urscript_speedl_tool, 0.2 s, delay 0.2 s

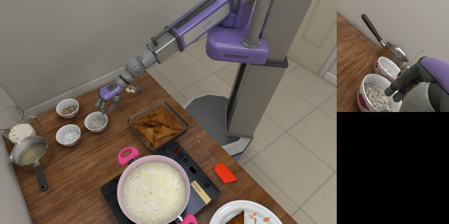R -281 843 678, -28 94 -20, -77 -35 -54, 21, tips 16 31 121, 24 67 122, 6 68 122, -9 31 77, -18 32 69. Camera 929, 0 78 62, 100 0 0

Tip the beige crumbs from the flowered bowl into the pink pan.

speedl(in_tool([0.000, 0.001, -0.003, 0.00, 0.00, 0.00]), a=5)
rq_move(173)
set_thumb([0.000, 0.000, 0.000])
set_index([0.000, 0.000, 0.000])
set_middle([0.000, 0.000, 0.000])
set_ring([0.000, 0.005, -0.001])
set_little([0.000, 0.000, 0.000])
